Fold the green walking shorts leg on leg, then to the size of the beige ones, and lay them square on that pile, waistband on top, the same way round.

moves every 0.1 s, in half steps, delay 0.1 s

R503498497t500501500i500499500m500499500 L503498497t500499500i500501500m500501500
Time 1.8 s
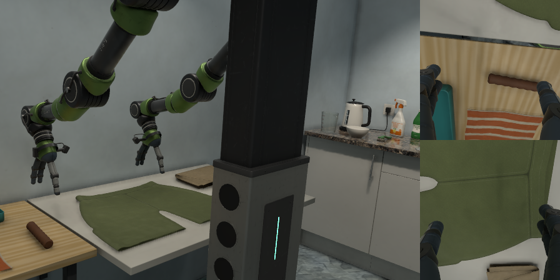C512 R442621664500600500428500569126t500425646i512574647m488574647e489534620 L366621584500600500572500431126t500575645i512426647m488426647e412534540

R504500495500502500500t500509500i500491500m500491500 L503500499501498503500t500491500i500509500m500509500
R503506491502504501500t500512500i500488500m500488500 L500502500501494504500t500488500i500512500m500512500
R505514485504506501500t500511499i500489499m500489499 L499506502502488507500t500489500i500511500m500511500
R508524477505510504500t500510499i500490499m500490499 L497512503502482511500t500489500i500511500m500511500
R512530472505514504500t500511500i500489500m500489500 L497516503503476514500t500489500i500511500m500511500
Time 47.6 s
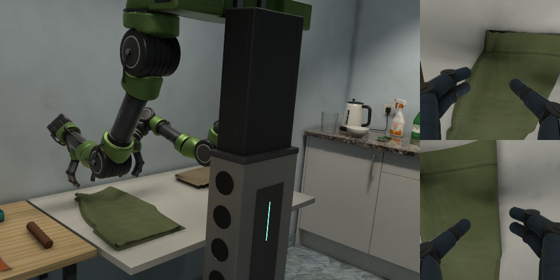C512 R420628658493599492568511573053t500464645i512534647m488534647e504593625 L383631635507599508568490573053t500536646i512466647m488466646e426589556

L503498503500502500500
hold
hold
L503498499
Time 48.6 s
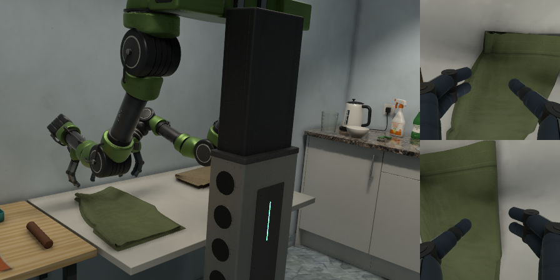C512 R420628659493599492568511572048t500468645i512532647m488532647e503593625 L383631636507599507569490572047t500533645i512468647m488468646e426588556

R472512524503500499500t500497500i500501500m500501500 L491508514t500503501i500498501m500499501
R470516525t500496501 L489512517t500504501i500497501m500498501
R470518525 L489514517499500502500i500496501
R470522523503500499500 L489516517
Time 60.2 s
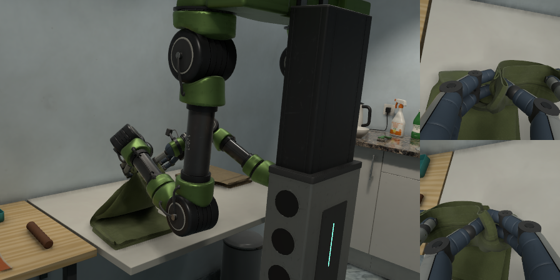C512 R455609618437572528556517581002t500486645i512502647m488507646e567601571 L435609596468572561578483560003t500518645i512498647m488498646e492601490

hold
R506504496503500503500 L506504496503500503500
R510508491504500506500 L510508491504500506500
R518516485509500510500 L516516485509500510500
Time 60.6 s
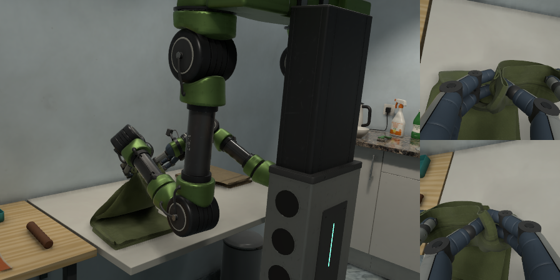C512 R455609617436571529556517581002t500486645i512502647m488507646e567601571 L435609596468572562578483560003t500518645i512498647m488498646e492601490

R523522478512500513500 L523520478512500513500
R529532472517500517500 L529530474517500517500
R531536469518500519500 L532534471518500519500t500470484
R532538469520500522500 L532538471520500522500
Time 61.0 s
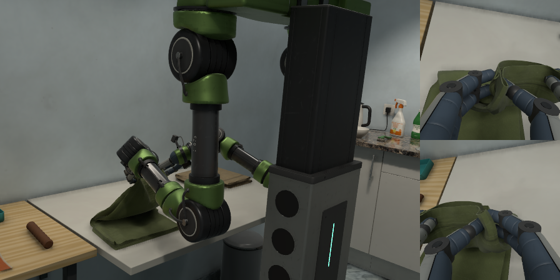C512 R459613614431563535555515582002t500486645i512502647m488507646e576601565 L439613593462564567579485559003t500518645i512498647m488498646e499601482

R532540471520500522500 L532538471520500522500
R532542471520500522500 L532540471520500522500
R532542471520500520500 L530540470520500520500
R532542471520500520500 L530540470520500520500
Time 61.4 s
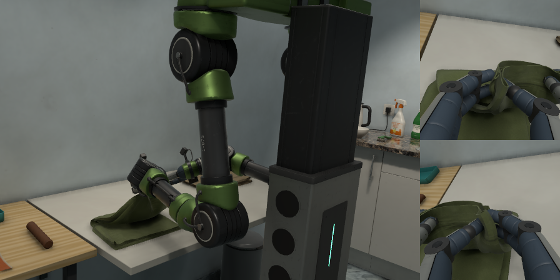C512 R464620609423549541553512584001t500486645i512502647m488507646e589598558 L444620588454549574581489557003t500518645i512498647m488498646e508598470

R531542473518500519500 L530542470518500519500
R531542473518500519500 L531544473518500521500
R529542472518500519500 L529544472518500521500
R529544474518500519500 L527546474518500519500
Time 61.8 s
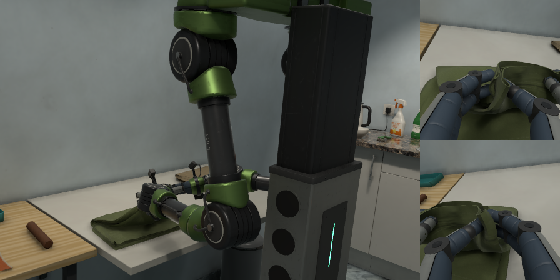C512 R470628603418533547552508585001t500486645i512502647m488507646e600594554 L450629582449533579582492556003t500518645i512498647m488498646e514594461

R526546475518498519500 L526544475518500519500
R524544481517500517500 L523542478517500519500
R519538482516500514500 L519538482513500516500
R516530487513500511500 L514530486510500512500
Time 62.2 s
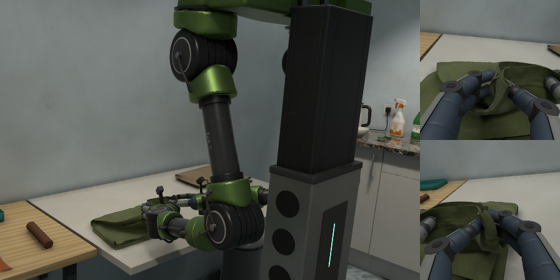C512 R473635600415520549551505586001t500486645i512502647m488507646e602593554 L454635579446520582583495556003t500518645i512498647m488498646e515593458

R510522491507500509500 L510522489507500509500
R506512496504500506500 L506512494
hold
hold
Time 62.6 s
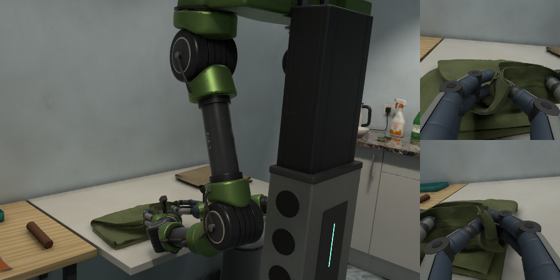C512 R475639598414514550551503586001t500486645i512502647m488507646e603594555 L455639577445514582583497556003t500518645i512498647m488498646e515593458

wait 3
L499498502
hold
hold
L500500500
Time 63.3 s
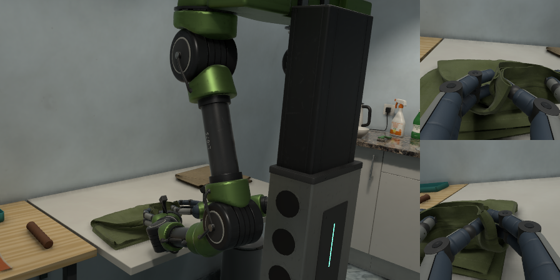C512 R475639598414513550551503586001t500486645i512502647m488507646e603594555 L455639577445514582583497556003t500518645i512498647m488498646e514593458

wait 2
R503502497 L501502498502500501500
R504504495502500501500 L504504495
R507508492 L507508492503500503500
R510512489503500503500 L512512490
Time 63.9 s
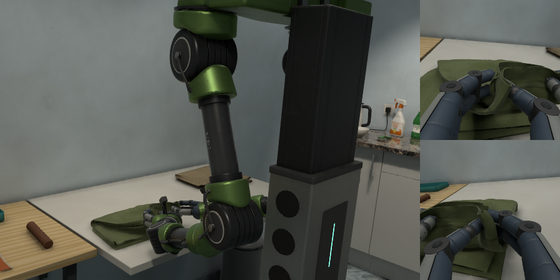C512 R476639598414513550551503586001t500486645i512502647m488507646e603593555 L455639577445513583583497556003t500518645i512498647m488498646e514593458

R516514487505500504500 L516514487502500505500
R516516485504500506500 L516516485504500506500
R517516483504500506500 L517516483
R517518483 L519518483503500503500
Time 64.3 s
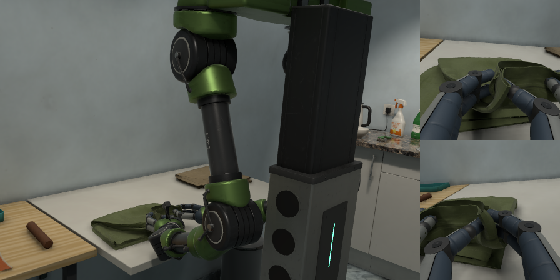C512 R478642595414509550551502586001t500486645i512502647m488507646e604593556 L458642574445509583583498556003t500518645i512498647m488498646e514592456

R516516485503500503500 L516514485503500503500
R516512487 L516514487
R512508490 L510510489
R509506493 L509508493
